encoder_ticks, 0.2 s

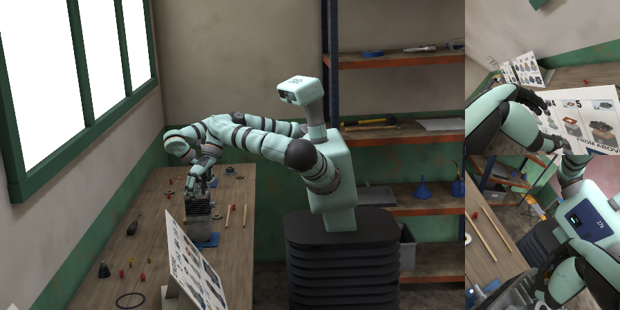R joints 121 19 -104 48 -93 150 -25, 479 -11 220, 1 0 -100, -97 -22 -1, 0, tips 15 31 90, 16 44 90, 5 37 57. L joints 152 96 -120 116 -141 122 -124, 448 397 332, 9 2 -100, -49 -87 -6, 44, tips 13 -10 105, 18 -67 105, 4 -68 105. Torso joints 226. Base. Camera 223 1893 886, 7 -96 -28, -100 -6 -7
3427,2261,862,2590,987,3758,1768,0,15,31,90,16,44,90,5,37,57,3773,3144,677,3366,441,3434,639,44,13,-10,105,18,-67,105,4,-68,105,226,0,0,2048

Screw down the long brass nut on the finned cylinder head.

3329,2352,1059,2672,1081,3552,2279,0,15,31,90,15,49,92,5,35,60,3768,3146,676,3363,442,3428,639,44,13,-10,105,18,-67,105,4,-67,105,227,0,0,2048
